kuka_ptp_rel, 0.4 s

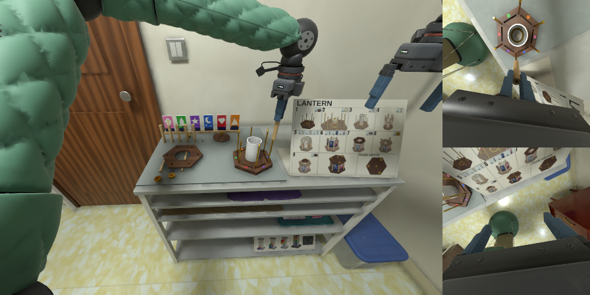R joints 129 67 -96 120 -62 107 -124, 561 -356 321, 0 0 -100, 0 -100 0, 110. L joints 129 17 -109 104 124 -77 -41, 641 -106 238, 1 0 -100, 88 -47 0, 14. Torso joints 452. Base. Camera 147 10 447, 80 14 -59, 16 -99 0

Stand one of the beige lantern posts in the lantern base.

L: PTP_REL {A1 -0.46, A2 0.09, A3 -0.20, A4 0.49, A5 -0.59, A6 0.48, A7 0.34}
L: GRIP(9.9)
